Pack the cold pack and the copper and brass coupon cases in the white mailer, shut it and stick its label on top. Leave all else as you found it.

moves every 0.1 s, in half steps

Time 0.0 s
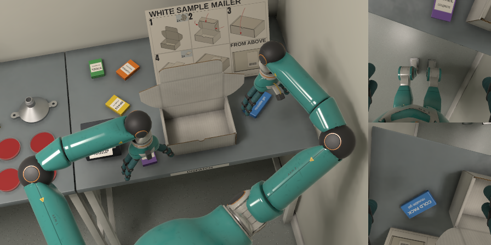C559 R543865490500600501410500456126t500425646i512574647m488574647e580818426 L451871440500600499590501544126t500575645i512426647m488426647e383825412

hold
R500496500 L500496500
R500486500e494478492 L500486500e501498504
R500474500e490458487 L502474499e502492506
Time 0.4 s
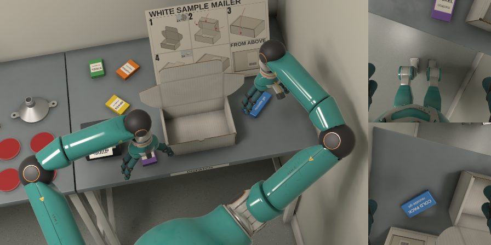C559 R543863490500600501410500456126t500425646i512574647m488574647e580816426 L451869440500600499590501544126t500575645i512426647m488426647e383825413

R499462498e491448489 L502462499e502480503
R499454498501500502500e493448491 L499454498501500502500e503472500
R500446500e493446491 L500446500e506466498
R502448499e493450495 L500450500e505464496
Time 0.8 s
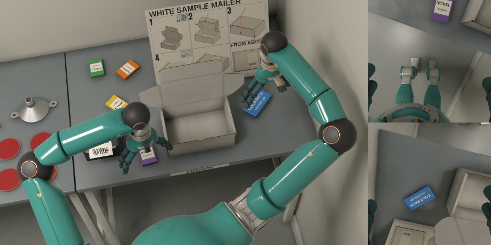C559 R543852490499600501410500456126t500425646i512574647m488574647e578805424 L451858440499600500590501544126t500575645i512426647m488426647e384819413

R500454500e496452495 L500454500e503462495
R500458500e499454496 L502458499e503462495
R500456500e500454497 L502456499503500500500e504460492
R500456497503500500500e502454496 L500456500e503458490
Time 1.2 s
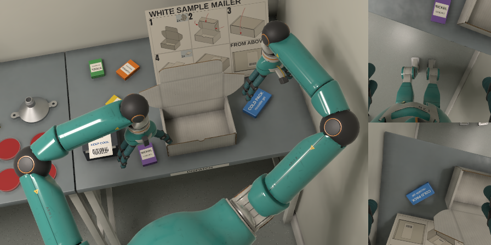C559 R543842490499600502410500456126t500425646i512574647m488574647e577794423 L451848440499600501590501544126t500575645i512426647m488426647e385810412

R499456498e501454494 L500456500e504456489
R500460500e500454497 L502460499e504458489
R500460500e502454499 L502460499e506458488
R500456500e499450496 L500456500e506454485
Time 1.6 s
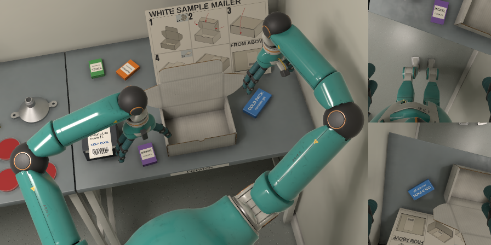C559 R543832490499600503410500456126t500425646i512574647m488574647e577784422 L451839440499600501590501544126t500575645i512426647m488426647e386801409

R499456498e496448495 L500456500e508454481
R499462498e493448495 L502462499e508456481
R500464500e489446493 L500462500e510458480
R498468501e482442494 L498466501e511462479
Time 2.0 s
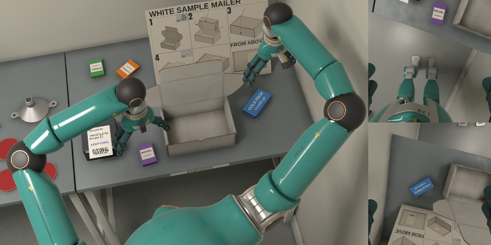C559 R543824489499600503410500456126t500425646i512574647m488574647e575773421 L451830439499600501590501544126t500575645i512426647m488426647e388791405

R495476504497498500500e475442494 L498476501e511468476
R497490505e470450498 L498490504497500500500e511480479
R497506505497500500500e477474503 L497502505496500498500
R498512504 L497508505
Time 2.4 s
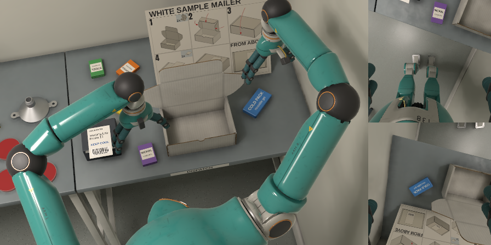C559 R543822490500600500410500456126t500425646i512574647m488574647e570762420 L450829440500600499590501544126t500575645i512426647m488426647e390786401

L500504503
hold
hold
hold
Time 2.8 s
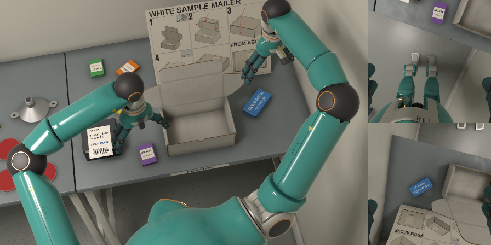C559 R543822490499600501410500456126t500425646i512574647m488574647e570763421 L451829440500600499590501544126t500575645i512426647m488426647e390787401

B507505504
B518512510
B529521515
B537527520
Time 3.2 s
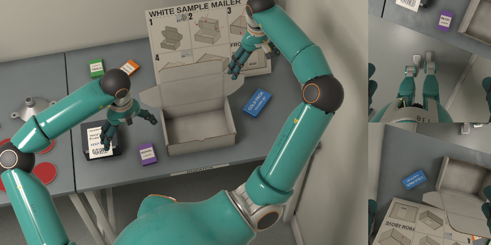C559 R529823497499600501412499453126t500425646i512574647m488574647e561763427 L439829444499600499588501547126t500575645i512426647m488426647e381787403

B542530522
B542530522
B536526520
B527520515
